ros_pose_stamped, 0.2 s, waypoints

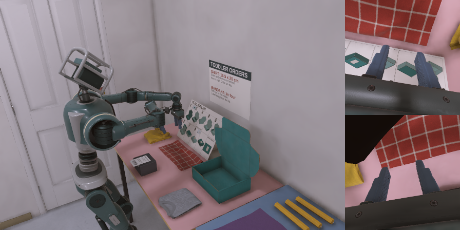R 489 137 178, 32 0 -95, -1 -100 0, 44. L 607 142 177, -2 -1 -100, 0 100 -1, 44. Base. Camera -148 -1472 1055, 37 83 -41, 90 -44 -8
right_pose: {position: {x: 0.4893, y: 0.1375, z: 0.1778}, orientation: {x: -0.987, y: 0.006, z: -0.161, w: 0.000}}
right_gripper: {position: 0.0443}
left_pose: {position: {x: 0.6073, y: 0.1422, z: 0.1770}, orientation: {x: 0.000, y: -1.000, z: 0.003, w: 0.008}}
left_gripper: {position: 0.0444}
base: {forward: 0.0000, left: 0.0000, turn_left: 0.000}

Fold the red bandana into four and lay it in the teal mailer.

right_pose: {position: {x: 0.4897, y: 0.1358, z: 0.1780}, orientation: {x: -0.987, y: 0.005, z: -0.161, w: 0.001}}
left_pose: {position: {x: 0.6079, y: 0.1403, z: 0.1772}, orientation: {x: 0.001, y: -1.000, z: 0.002, w: 0.008}}
base: {forward: 0.0033, left: -0.0197, turn_left: 0.000}
